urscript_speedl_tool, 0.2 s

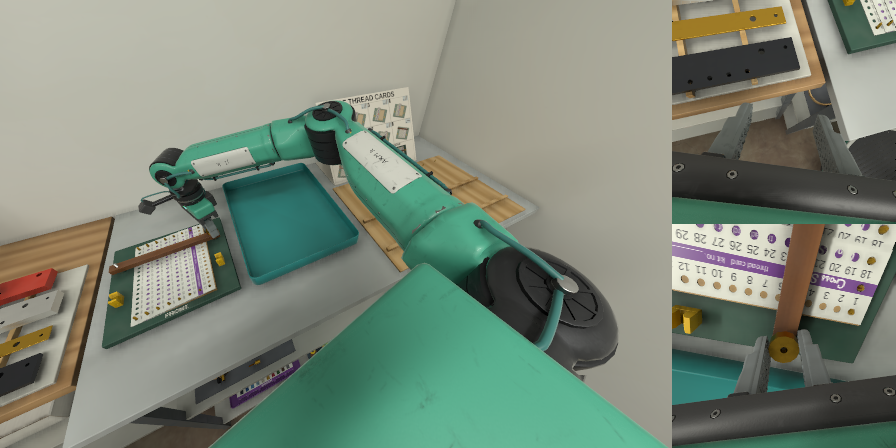R -366 491 441, 0 100 -1, -78 1 63, 27. L -595 414 -34, -5 79 61, 100 0 8, 60. Base. Head -39 46. Camera 1346, 0 72 69, 100 0 0

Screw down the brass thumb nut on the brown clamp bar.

speedl(in_tool([0.001, 0.000, 0.000, 0.01, -0.04, 0.66]), a=5) # right
rq_move(220) # right
speedl(in_tool([0.000, 0.000, 0.000, 0.00, 0.00, 0.00]), a=5) # left
rq_move(116) # left
set_base([0.000, 0.000, 0.00])
set_head([0.00, 0.00])
